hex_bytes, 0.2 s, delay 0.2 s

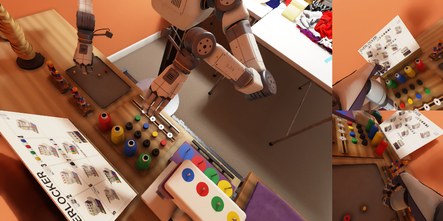R -230 704 594, 0 100 0, -4 0 -100, 5, tips 15 35 124, 23 56 126, 6 55 125, -10 42 59, -22 40 54. L 76 476 322, 0 100 0, 67 0 75, 96, tips 15 12 123, 21 -106 124, 4 -106 125, -13 -107 122, -28 -104 102. Base. Camera 1550, 19 85 50, 98 -22 0

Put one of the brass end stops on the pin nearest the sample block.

7D19A6673800800800FFF800800800800800800800800800800800800800800800800800800800800800000800800800800800800800800800800800800800800800800800800
